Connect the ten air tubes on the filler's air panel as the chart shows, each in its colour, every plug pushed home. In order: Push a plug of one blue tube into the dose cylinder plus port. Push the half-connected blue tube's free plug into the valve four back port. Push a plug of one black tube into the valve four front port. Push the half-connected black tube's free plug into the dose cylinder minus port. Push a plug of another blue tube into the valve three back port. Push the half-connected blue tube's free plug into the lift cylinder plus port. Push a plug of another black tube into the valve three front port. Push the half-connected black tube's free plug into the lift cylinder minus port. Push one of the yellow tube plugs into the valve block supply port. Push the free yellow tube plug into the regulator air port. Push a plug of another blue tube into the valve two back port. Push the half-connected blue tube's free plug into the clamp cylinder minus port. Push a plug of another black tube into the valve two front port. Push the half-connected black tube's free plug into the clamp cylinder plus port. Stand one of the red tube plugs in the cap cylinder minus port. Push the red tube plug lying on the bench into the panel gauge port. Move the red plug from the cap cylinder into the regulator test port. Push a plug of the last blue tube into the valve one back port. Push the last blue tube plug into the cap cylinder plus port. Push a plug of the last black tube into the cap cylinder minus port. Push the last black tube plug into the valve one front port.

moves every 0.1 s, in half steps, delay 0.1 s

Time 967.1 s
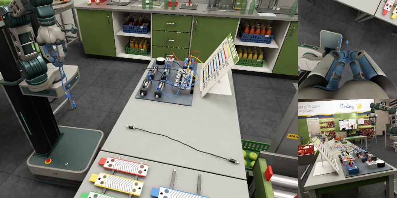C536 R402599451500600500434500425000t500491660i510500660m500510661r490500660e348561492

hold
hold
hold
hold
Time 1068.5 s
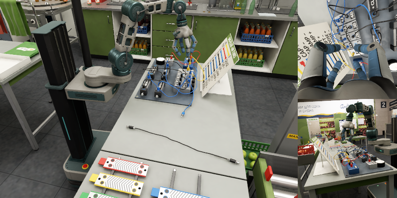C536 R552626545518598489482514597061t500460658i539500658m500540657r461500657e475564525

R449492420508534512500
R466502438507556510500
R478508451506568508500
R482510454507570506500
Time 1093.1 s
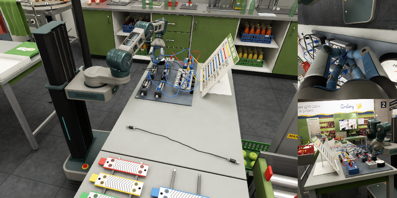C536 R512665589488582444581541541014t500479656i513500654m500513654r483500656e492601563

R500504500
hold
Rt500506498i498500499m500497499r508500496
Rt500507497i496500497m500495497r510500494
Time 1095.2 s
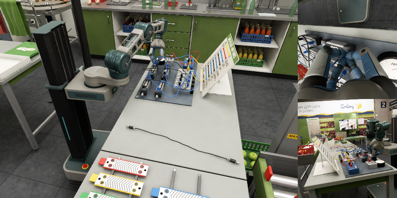C536 R512666589492589456583531547009t500481655i509500652m500509652r485500654e491601556

R498494495532500494500t500498502i512500505m500512505r494500503
R498492495530500493500t500497502i512500505m500512505r492500503
R498496496518500496500i510500504m500510504r492500503
Rr492500503
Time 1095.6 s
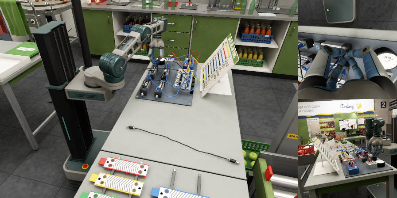C536 R512665589496596474584518552023t500478658i520500657m500520657r480500657e488601546

R501500497r494500502
Ri496500500m500496500r498500500
Rr502500499
Ri495500500
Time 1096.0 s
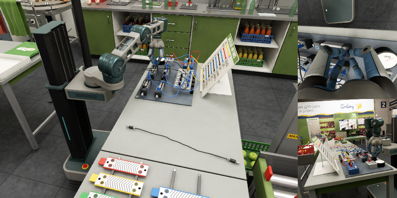C536 R512665589495597474584518552023t500477658i519500657m500519657r476500658e488601545

Rt500505498i494500497m500495497r509500497
R500500500t500515494i482500490m500482490r522500490
Rt500521489i473500482m500473482r531500482
Rt500514493i485500491m500484491r521500489
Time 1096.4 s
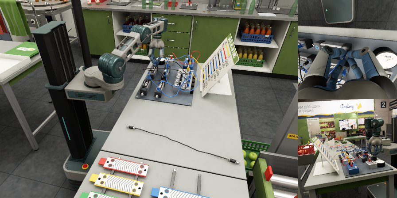C536 R512665589495597474584518552010t500481656i509500653m500510653r482500656e488601545

R500504500t500512495i491500495m500490495r518500491
R499508498t500512495
R499512498t500513494i489500494m500489494r519500490
R499516498t500516492i485500491m500485491r523500487
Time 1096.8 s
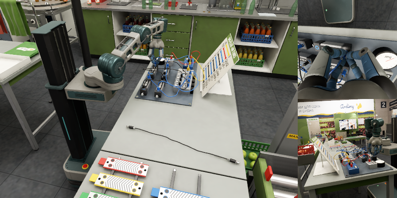C536 R512665589495597474584518552010t500481657i509500653m500510653r482500656e488602545

R499518498t500518490i482500488m500482488r526500484
R499518498t500520489i480500486m500479486r529500482
R499520498t500521488i477500483m500476483r532500479
R499518498m500477483
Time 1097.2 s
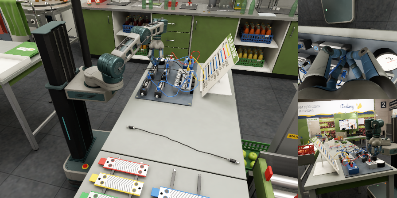C536 R511667588495596474584518552009t500482656i509500653m500509653r482500656e488603545

Rt500521488
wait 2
R501508497t500517491i483500488m500482488r526500484
R501504497t500516492i485500490m500485490r524500486
Rt500511495i491500495m500491495r517500491
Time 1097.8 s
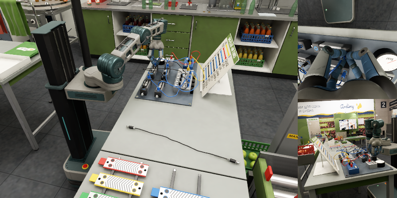C536 R511667588495596474583518552009t500481656i509500653m500509653r482500656e488603545

R501504497t500502499i504500501m500504501r505500498
Rt500496501i514500504m500513504r495500501
Rt500495501i514500504m500513504r494500501
Rt500496501r494500501
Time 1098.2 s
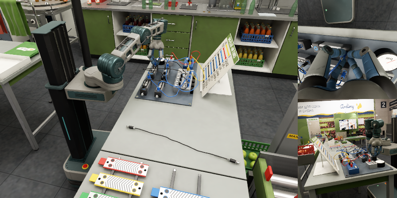C536 R511667588495596474583518552022t500478657i519500656m500519656r478500657e488603545

R499498498t500493501i509500502m500509502r491500501
R500474500504502500500r495500501
R499446498506502499500t500495500i507500500m500507500r495500500
R499414494508504499500t500488500i514500500m500514500r488500500
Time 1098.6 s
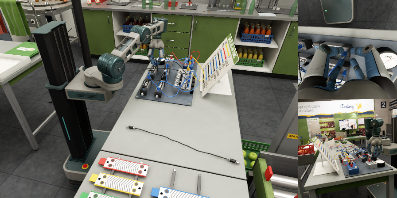C536 R511662588495597477584517552037t500471658i527500658m500527658r472500658e487598543

R500394489510508498500
R501384478512512497500r491500500
R501382467515514495500
R501386453519516494500
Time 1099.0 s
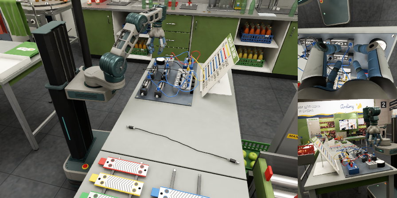C536 R512638584496599487588510546060t500460658i539500658m500539658r461500658e481578533

R503394442521518493500
R503420442518518492500
R503448448515516494500
R506460449513514494500
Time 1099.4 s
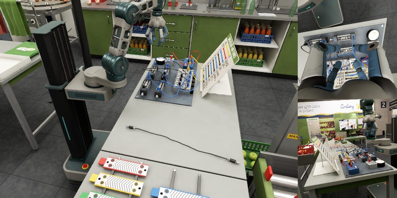C536 R513620572501600501594499535060t500460658i540500658m500540658r460500658e470565517

R507460442515514494500e447478456
R509460417519518489500e434484435
R512464394524522485500e422494419
R515472377525526482500
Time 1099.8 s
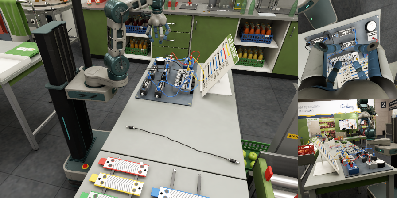C536 R515612556510598515597487521060t500460658i540500658m500540658r460500658e457561503

R517484376525526482500
R521496379523524483500
R524502376521524482500
R526508377518524481500
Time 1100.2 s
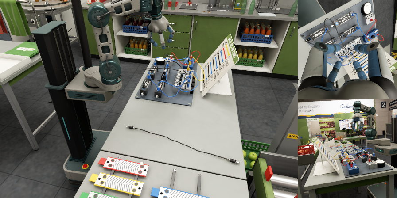C536 R521610530526592529596473499060t500460658i540500658m500540658r460500658e439561492

R526514381516524482500
R528518380514522483500
R529520378513522481500t500502499i497500499m500497499r503500499
R530522380513522481500i499500500m500499500r501500500
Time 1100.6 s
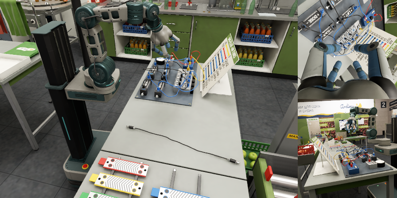C536 R528613504543584534590461480060t500461658i539500658m500539658r461500658e432561488

R529524384512522482500i498500500m500498500r502500500
R532528385510522483500t500505499i492500498m500492498r508500498
R534530384510522483500t500503500i496500500m500496500r504500500
R534530384508522483500t500507498i489500496m500488496r511500496
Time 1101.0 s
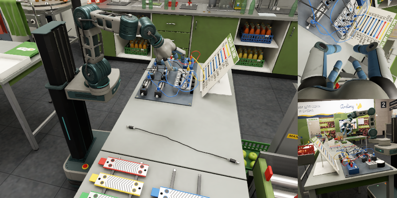C536 R535619479559574533580453463050t500465657i534500657m500534657r466500657e435561482

R537530385505522482500t500503501i499500501m500499501r501500501
R537532387505522482500t500504499i494500498m500494498r506500498
R538532389506522484500t500509497i486500495m500486495r514500495
R540532388504522485500t500502499i497500499m500496499r503500499
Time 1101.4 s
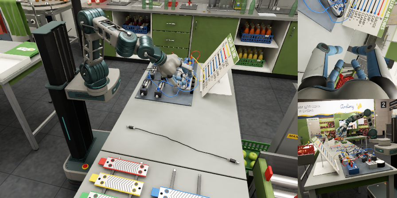C536 R544625454572565526567446448037t500471656i527500655m500527655r473500655e442564471

R543534389502522486500t500507498i490500497m500490497r510500497
R543534391502522486500t500497502i503500503m500503503r497500503
R544534393501522488500t500505499i492500498m500492498r508500498
R546536392500522491500t500497502i504500503m500504503r496500503e538542442
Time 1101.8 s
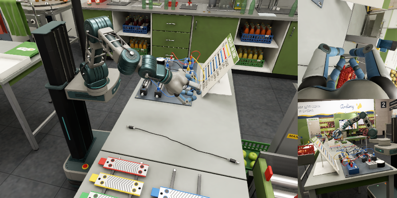C536 R553632430581557515553442438029t500474655i522500654m500521654r478500654e451570458

R547536394500522496500t500505499i494500498m500493498r506500498
R548536396500522500500t500498503i507500504m500508504r493500504
R552536396498524501500t500501500i497500500m500498500r503500500
R555538397498524501500t500497502i507500503m500508503r493500503
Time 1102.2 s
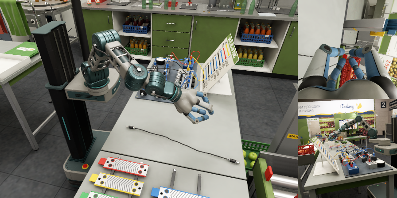C536 R563640406583556502541442430028t500474657i522500656m500522656r478500656e460581447

R553538398500524500500
R553542402500524500500
R552544411498524501500
R546546427499524503500
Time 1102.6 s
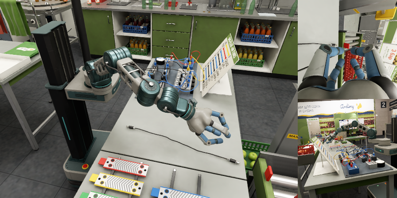C536 R573649384581557488530442424035t500473657i526500657m500526657r474500657e471597439

R538544444500522500500
R529544463500514500500
R520540480
R513524494
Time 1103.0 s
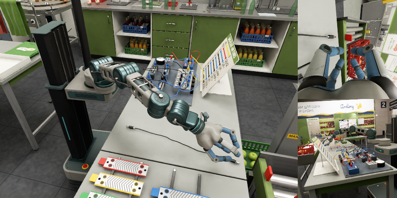C536 R579659375579558480522443421035t500473657i527500657m500527657r473500657e478611436

hold
hold
hold
hold
hold
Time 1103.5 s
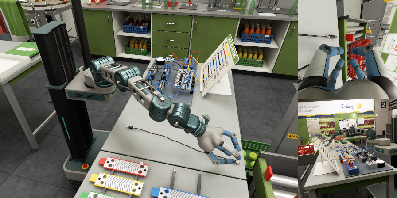C536 R579660375579558480522442421035t500473657i527500657m500527657r473500657e478612436

hold
R503500501
hold
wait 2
R513508518499506498500
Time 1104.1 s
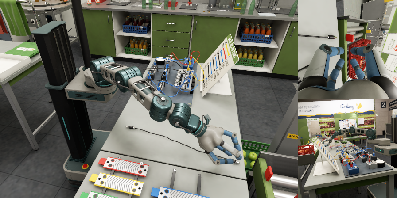C536 R580660375579558480522442421035t500473657i527500657m500527657r473500657e479613436

R525520537499512498500
R535536550500518500500
R533548544498522501500
R525556531498516501500
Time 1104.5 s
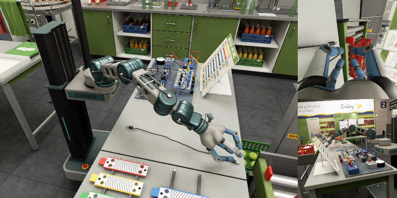C536 R585665382578557472514442420035t500473657i527500657m500527657r473500657e484603445

R515554513501508502500
R507544501501504502500
R503532501t500501500
R502522504t500504499i495500498m500494498r505500498
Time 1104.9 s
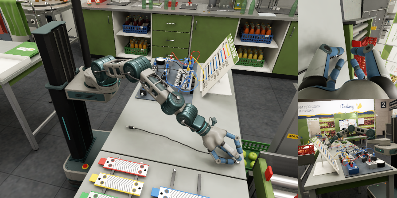C536 R588676384575557468509442419035t500473657i527500657m500527657r473500657e488608446

R501520502t500503500i497500500m500497500r503500500
R500520500t500504499i493500498m500493498r506500498
R498522501t500506497i488500495m500488495r511500496
Rt500508496i484500493m500484493r514500494
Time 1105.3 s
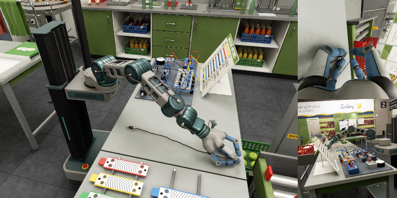C536 R588678385576557467509441420024t500479656i522500656m500522656r479500655e489609446

R499518498i487500493m500487493r513500494
R497514499i492500496m500492496
R497494499i496500498m500496498r512500494
R497474499
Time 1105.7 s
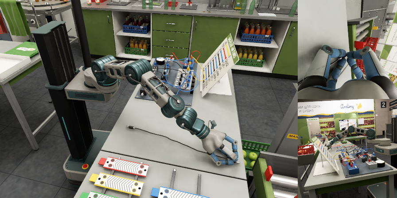C536 R588678385576557467509441419011t500481654i511500651m500511651r481500655e489609446

R500470500
Rt500503499i502500501m500502501r506500497
Rt500501500i506500503m500506503r501500500
hold
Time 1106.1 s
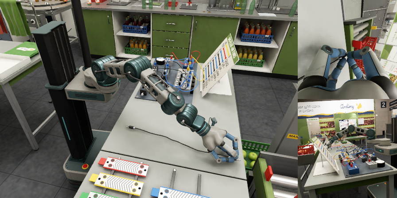C536 R588675385575557467509442419013t500479656i512500652m500512652r482500654e488606447

Rr501500500
Rt500504499i501500501m500501501r503500499
R498492501
R495470502500498500500i499500500m500499500r504500499
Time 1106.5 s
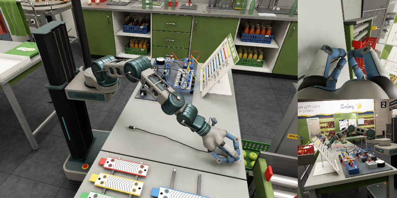C536 R588675385575557468509442419018t500479656i516500654m500516654r481500655e488606447

R490444507500496500500i498500500e476466500
R483418516500492500500m500498500
R477404523500490500500t500504498m500498499r505500498
R474400531500488500500t500506498i497500499m500497499r507500497
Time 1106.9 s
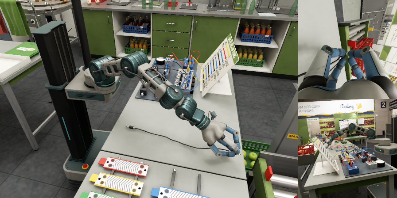C536 R585661387577557470512441420017t500479656i515500654m500515654r481500656e481595448

R472404541500484500500t500507497i495500497m500495497r509500496
R468406545500484500500t500508497i494500497m500494497r510500495
R467412554503482501500t500509496i493500496m500493496r512500494
R467418565503480501500t500510495i493500496m500493496r514500493
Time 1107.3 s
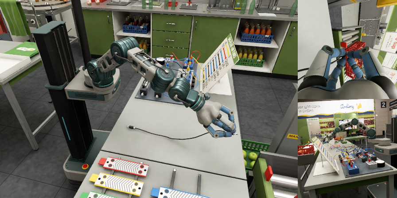C536 R579640396580556478520441422012t500480656i511500652m500511652r482500655e472582453

R463424569500480500500
R460430572500478500500
R459436580501476502500
R458442582501474502500
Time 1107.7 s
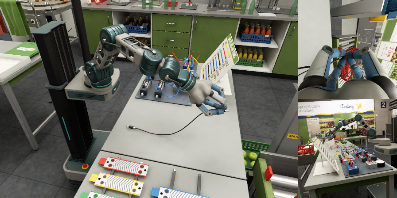C536 R570625411582556490532441426011t500480656i510500652m500510652r483500655e460572459

R457448585501472502500
R453454587503472501500
R453460591502470499500
R453466591500470500500
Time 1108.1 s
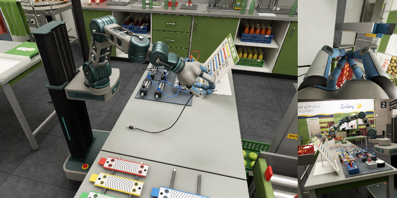C536 R560614430582557506545442433011t500480656i510500652m500510652r483500655e450566465

R452474594501470502500
R450480594501470502500
R450484594501470502500
R449488597501472502500e461494522
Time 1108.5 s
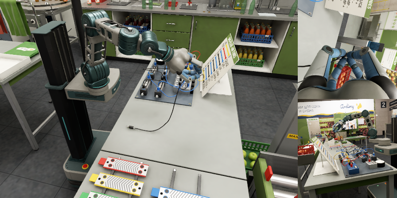C536 R549608450579557523558441444011t500480656i510500652m500510652r483500655e442563471

R449492597501472502500e461494522
R446494596500472504500
R447496593498472505500
R446500594498472505500
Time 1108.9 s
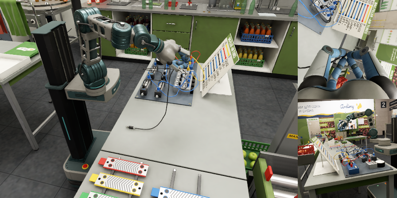C536 R538607470572559537569442457011t500480656i510500652m500510652r483500655e433561477

R443500593497472508500
R444500595495474509500
R446500596493474510500
R448504595494474511500
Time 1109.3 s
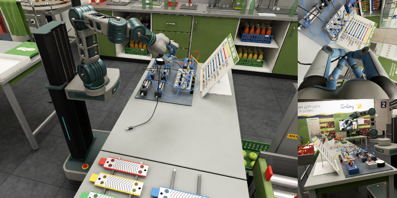C536 R525607491561563547579444473011t500480656i510500652m500510652r483500655e426561484

R452510594490474513500
R454518595489474514500
R456526598485476515500
R460532597483476516500
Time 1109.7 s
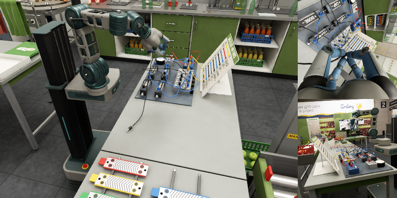C536 R514610511546572552586450492011t500480656i510500652m500510652r483500655e421562489

R465536594479476516500
R472540589475476518500
R478542584473478518500r512499494
R484542577471480517500t500510495r512499494e542502492
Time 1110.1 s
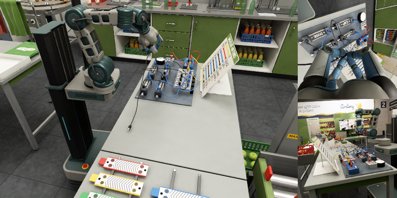C536 R506618530528585545591462515011t500480656i510500652m500510652r483500655e424564490

R488542571470484516500r512499494
R492540565468486516500r512499494
R496540561468488516500r512499494
R500538555467490515500r512499494
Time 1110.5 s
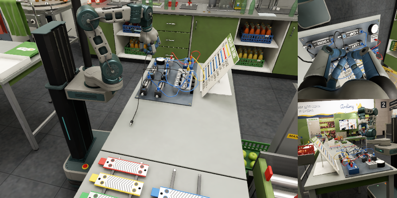C536 R503628545512596527592479533011t500480656i510500652m500510652r483500655e437563492

R500536548464490514500r512499494
R502536543464492514500r512499494
R506536539464494512500r512499494
R508536534464496512500r512498494
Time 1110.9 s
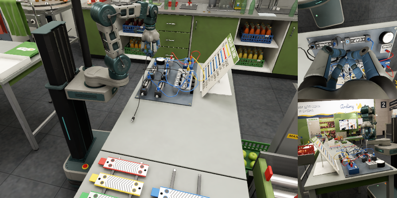C536 R503636554500600502591499542011t500480656i510500652m500510652r483500655e453561506

R508536532464496512500r512498494
R508536527464496512500r512498494
R507536521463498510500r512498494
R506538513463496510500r512498494
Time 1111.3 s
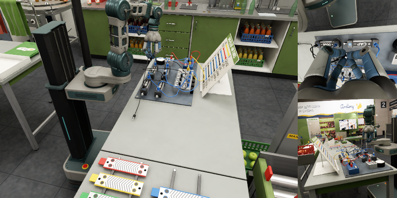C536 R504643560491597476589519542011t500480656i510500652m500510652r483500655e466562527

R505538506465496509500r512498494
R507534501469496509500r512498494
R507530497473496508500r512498494
R508524494478496505500r512498494
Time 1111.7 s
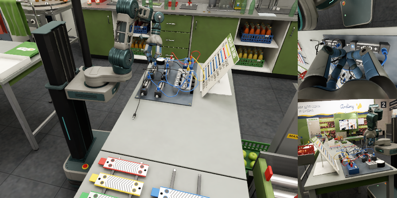C536 R505650561485587453585535538011t500480656i510500652m500510652r483500655e474567549

R506518495484496503500r512498494
Rt500508496i496500498m500496498r510498495
R501504497t500506497i499500500m500499500r507498497
Rt500503499i504500502m500504502r502498499
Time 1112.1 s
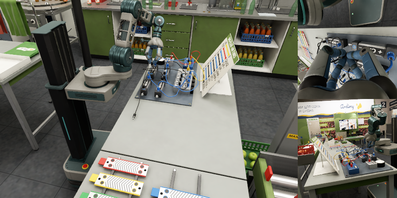C536 R506653560484582445584540536011t500480656i511500652m500510652r483500655e475569556

Rr502498499
Rr502498499
Rr503498498
Rr504498498
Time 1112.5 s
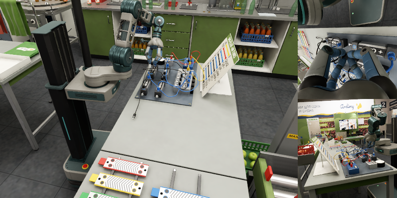C536 R506653560484582445584540536015t500479656i514500654m500514653r482500655e475569556

R499500498r504498498
Rr504498499
Rr504498499
Rr504498499
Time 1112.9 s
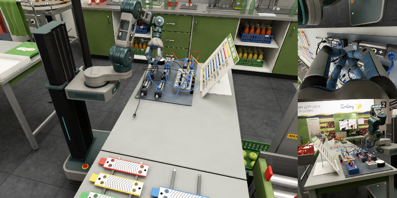C536 R506653559484582445584540536015t500479656i514500654m500514654r482500655e475569556

Rr504498498
Rr504498498
Rr504498498
Rr503498498
